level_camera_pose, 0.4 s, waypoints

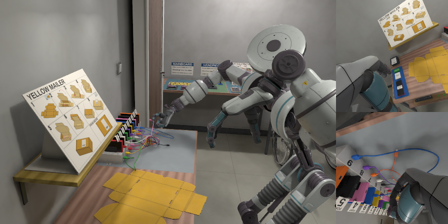R -97 694 1694, -78 -22 -59, 3 92 -39, 0, tips 25 49 134, 28 65 136, 9 56 77. L 208 346 710, 0 100 0, 100 0 10, 119, tips 21 14 152, 30 -130 154, 6 -130 154. Base. Camera 825, 1 35 94, 100 -2 0
R476673674422478441503592461000t500500500i500500500m500500500 L552586428500600500600500510119t500500500i500500500m500500500 B500500500

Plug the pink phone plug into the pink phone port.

R475674673426474438504591458000t501513493i502487492m500500501
